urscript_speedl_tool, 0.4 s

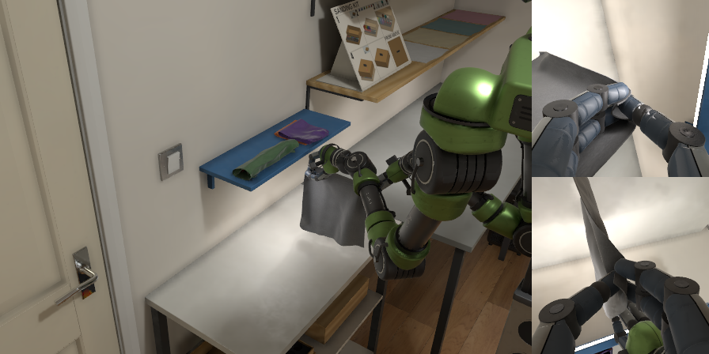R 320 832 1371, -69 70 17, -45 -24 -86, 0, tips 0 -5 146, 12 4 147, -12 4 148. L 157 832 1486, -44 70 56, -35 -71 61, 0, tips 0 6 146, 12 -2 146, -12 -4 148. Camera 1093, 1 50 87, 100 -1 0

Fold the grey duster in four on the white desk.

speedl(in_tool([0.037, 0.074, 0.051, -0.05, -0.04, 0.04]), a=5) # right
rq_move(255) # right
set_thumb([0.000, 0.000, 0.000]) # right
set_index([0.000, 0.000, 0.000]) # right
set_middle([0.000, 0.000, 0.000]) # right
speedl(in_tool([0.077, -0.056, 0.012, 0.07, -0.05, -0.12]), a=5) # left
rq_move(255) # left
set_thumb([0.000, 0.000, 0.000]) # left
set_index([0.000, 0.000, 0.000]) # left
set_middle([0.000, 0.000, 0.000]) # left
